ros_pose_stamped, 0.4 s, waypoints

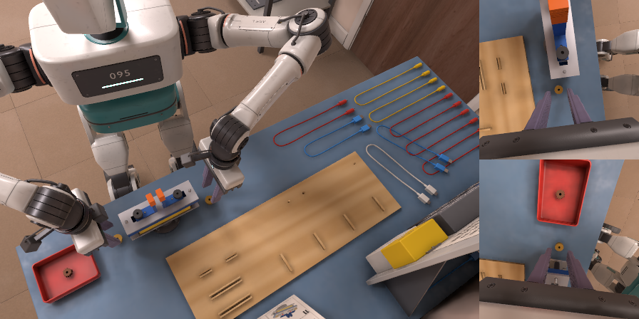R 467 -125 68, -3 15 -99, -98 -19 0, 36. L 435 141 70, 3 -16 -99, -98 -19 0, 38. Base. Camera 759 33 923, -40 22 -89, 34 94 8
right_pose: {position: {x: 0.4668, y: -0.1250, z: 0.0683}, orientation: {x: -0.769, y: 0.634, z: 0.059, w: 0.050}}
right_gripper: {position: 0.0364}
left_pose: {position: {x: 0.4346, y: 0.1407, z: 0.0703}, orientation: {x: 0.770, y: -0.633, z: 0.061, w: 0.052}}
left_gripper: {position: 0.0382}
base: {forward: 0.0000, left: 0.0000, turn_left: 0.000}

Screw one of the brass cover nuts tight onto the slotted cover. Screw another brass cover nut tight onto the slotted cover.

right_pose: {position: {x: 0.4669, y: -0.1253, z: 0.0663}, orientation: {x: -0.769, y: 0.634, z: 0.059, w: 0.050}}
left_pose: {position: {x: 0.4351, y: 0.1405, z: 0.0668}, orientation: {x: 0.770, y: -0.633, z: 0.061, w: 0.047}}
left_gripper: {position: 0.0352}
